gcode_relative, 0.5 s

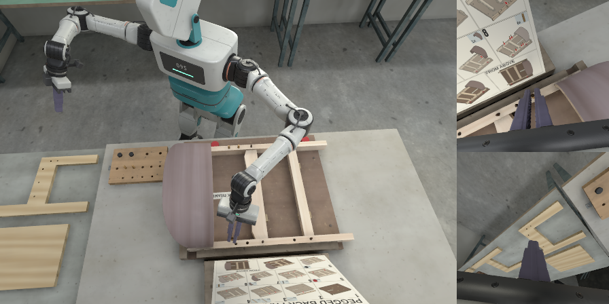R 493 -419 1055, 47 -17 -87, 34 94 0, 0. L 610 467 967, 45 10 -89, 22 -98 1, 8. Base. Camera 761 532 1911, -42 -22 -88, -46 89 0

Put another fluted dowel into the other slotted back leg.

T1 G91 G1 X0.0 Y0.0 Z0.0 A0.0 B0.0 C0.0 S0.4
T2 G91 G1 X-1.1 Y12.3 Z-41.6 A0.1 B0.0 C2.6 S0.0
